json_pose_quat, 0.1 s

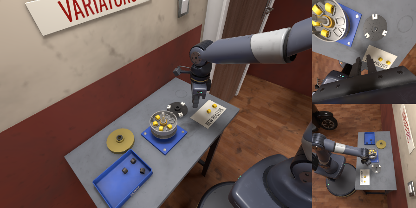R 462 94 136, 0 1 -100, 81 -59 0, 19. Camera 108 459 631, 63 -32 -71, -51 -86 -6
{"arm": {"position": [0.462, 0.094, 0.136], "rotation": [0.005, -0.892, -0.451, -0.005], "gripper": 0.019}}

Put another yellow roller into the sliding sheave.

{"arm": {"position": [0.463, 0.037, 0.106], "rotation": [-0.001, -0.973, -0.230, -0.001]}}
